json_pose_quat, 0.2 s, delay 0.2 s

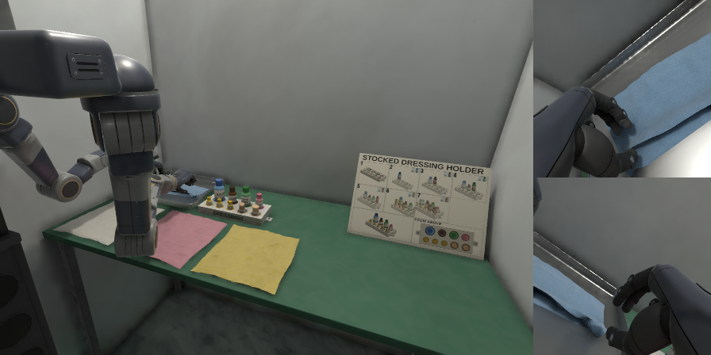R 599 35 70, 62 -1 -78, 78 0 62, 26, tips 15 26 124, 24 67 125, 6 67 125, -10 40 66, -21 39 59. L 647 235 40, 2 -1 -100, -100 0 -2, 26, tips 15 -27 124, 24 -67 125, 6 -67 125, -10 -40 66, -22 -39 59. Base. Camera -319 -621 541, 89 29 -36, 32 -95 3
{"right": {"position": [0.599, 0.035, 0.070], "rotation": [0.234, 0.670, 0.666, 0.230], "gripper": 0.026, "thumb": [0.015, 0.026, 0.124], "index": [0.024, 0.067, 0.125], "middle": [0.006, 0.067, 0.125], "ring": [-0.010, 0.040, 0.066], "little": [-0.021, 0.039, 0.059]}, "left": {"position": [0.647, 0.235, 0.040], "rotation": [0.006, -0.706, 0.708, -0.010], "gripper": 0.026, "thumb": [0.015, -0.027, 0.124], "index": [0.024, -0.067, 0.125], "middle": [0.006, -0.067, 0.125], "ring": [-0.010, -0.040, 0.066], "little": [-0.022, -0.039, 0.059]}, "base": [0.000, 0.000, 0.000]}

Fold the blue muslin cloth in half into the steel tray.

{"right": {"position": [0.598, 0.035, 0.071], "gripper": 0.027, "index": [0.024, 0.068, 0.125], "middle": [0.006, 0.068, 0.125], "ring": [-0.010, 0.041, 0.066]}, "left": {"position": [0.647, 0.235, 0.039], "rotation": [0.007, -0.706, 0.708, -0.011], "thumb": [0.015, -0.026, 0.124], "little": [-0.021, -0.039, 0.059]}}
